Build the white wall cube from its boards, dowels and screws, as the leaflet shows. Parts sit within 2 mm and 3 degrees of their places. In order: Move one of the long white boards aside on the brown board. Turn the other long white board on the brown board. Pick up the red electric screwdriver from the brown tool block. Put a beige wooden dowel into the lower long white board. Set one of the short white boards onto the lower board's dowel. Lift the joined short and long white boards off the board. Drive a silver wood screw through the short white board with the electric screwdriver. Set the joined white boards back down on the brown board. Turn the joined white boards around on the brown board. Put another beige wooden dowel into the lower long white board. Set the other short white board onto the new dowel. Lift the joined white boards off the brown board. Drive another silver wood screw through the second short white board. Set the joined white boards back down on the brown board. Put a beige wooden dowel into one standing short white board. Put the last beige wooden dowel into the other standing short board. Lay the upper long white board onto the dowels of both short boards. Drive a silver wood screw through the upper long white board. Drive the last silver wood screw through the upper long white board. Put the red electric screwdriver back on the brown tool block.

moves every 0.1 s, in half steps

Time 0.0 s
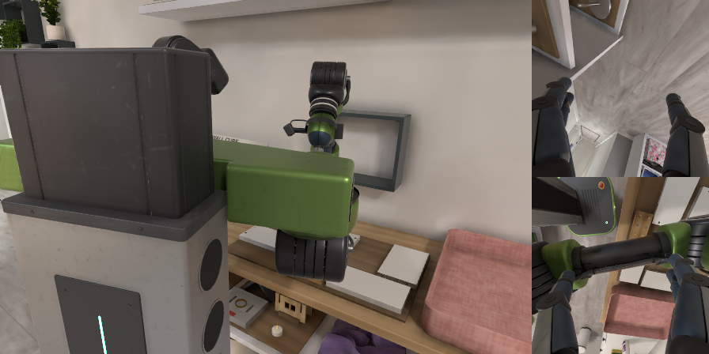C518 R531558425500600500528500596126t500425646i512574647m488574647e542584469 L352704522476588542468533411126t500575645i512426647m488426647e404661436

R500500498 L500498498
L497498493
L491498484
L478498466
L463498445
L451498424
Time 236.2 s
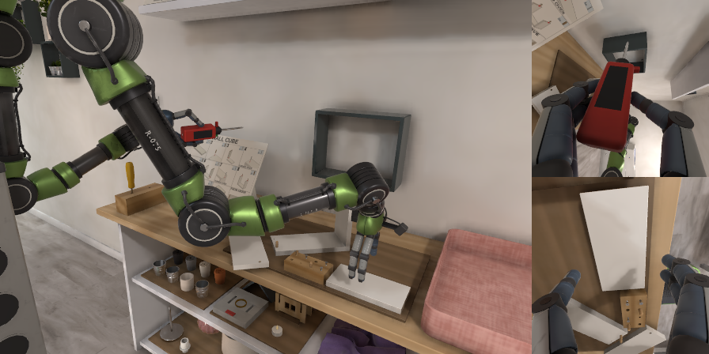C518 R565612429500600500444500417114t500433646i512564647m488564647e470569403 L447546516597520513522404482034t500519641i512467648m488468648e333578452

hold
R498508500
R498520500
R498542500
R498558498
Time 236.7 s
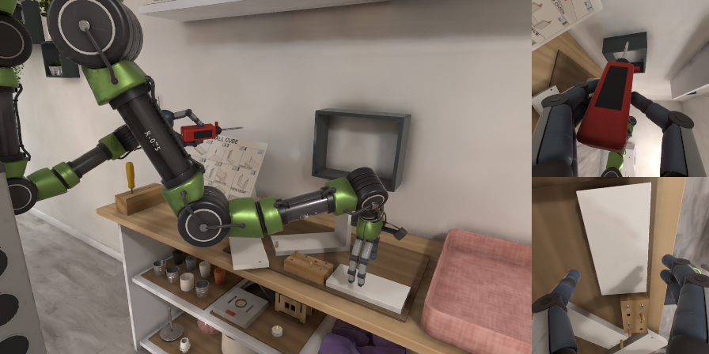C518 R565616430500600500444500417114t500433646i512564647m488564647e470570402 L447546516597520513522404482034t500519641i512467648m488468648e333578452

R498562498
R498558498
R498544500
R498530500
hold
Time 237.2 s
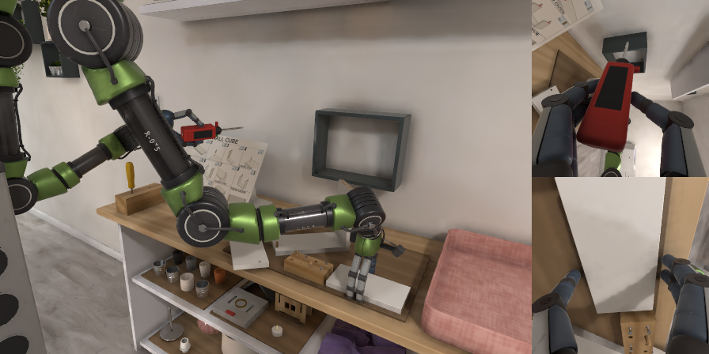C518 R565626429500600500444500417114t500433646i512564647m488564647e470570402 L447546516597520513522404482034t500519641i512467648m488468648e333578452

hold
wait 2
Rt500503500i500497500m500497500
Rt500504500m500496500
Ri500496500
Rt500504500i500497500m500496500
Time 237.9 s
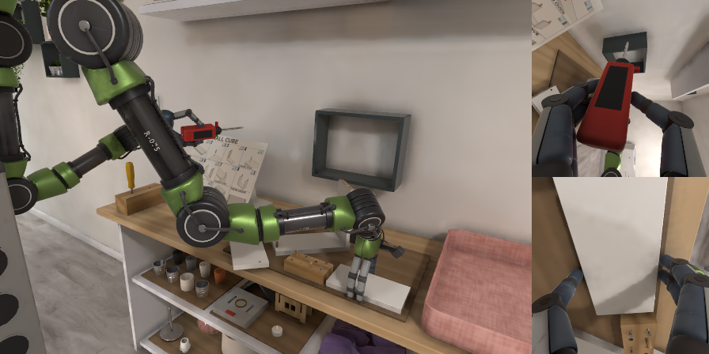C518 R565627429500600500444500417106t500437646i512561647m488561647e469570402 L447546516597520513522404482034t500519641i512467648m488468648e333578452

Rt500504500i500497500m500496500
Ri500496500
Rt500503500m500496500
Rt500504500i500496500m500496500
Ri500496500m500496500
Rt500499500i500501500m500501500
Rt500515501i500489501m500489501
Rt500532498i500477500m500476500
Rt500543494i500467498m500466498
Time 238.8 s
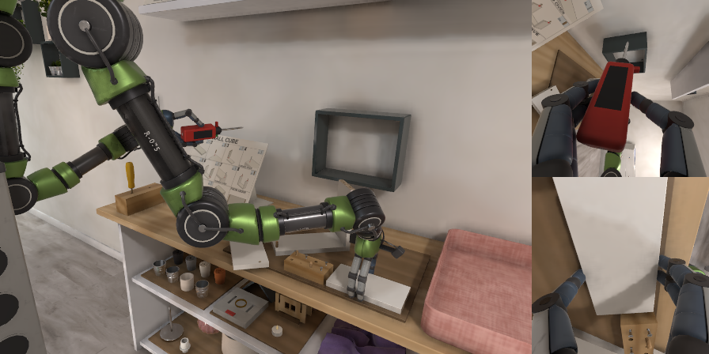C518 R565627429500600500444500417094t500444646i512556647m488556647e469570402 L447546516597520513522404482034t500519641i512467648m488468648e333578452

R496488499i500467498m500466498
R496476499t500542493i500464497m500463497
R498460500
R498448500
R498446500
